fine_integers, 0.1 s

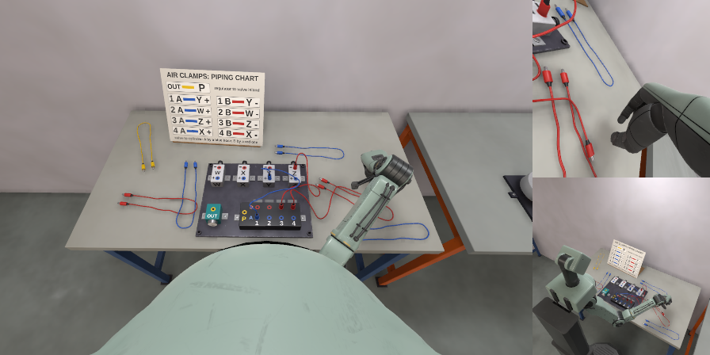R 594 -383 83, 4 -32 -95, 100 4 3, 10, tips 20 36 149, 21 77 150, 8 53 89, -13 48 80. Base. Head 0 56. Camera 101 0 810, 56 0 -83, 0 -100 0
59445,-38298,8290,19867,20676,-3035,1026,1960,3562,14888,2052,7728,15009,815,5269,8941,-1336,4810,7952,0,0,0,14,9773

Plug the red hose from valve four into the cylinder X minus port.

58226,-38350,6964,21446,18629,-3797,1070,1935,3484,14889,2023,7789,15001,779,5282,8916,-1334,4810,7962,-7,0,1,12,9773
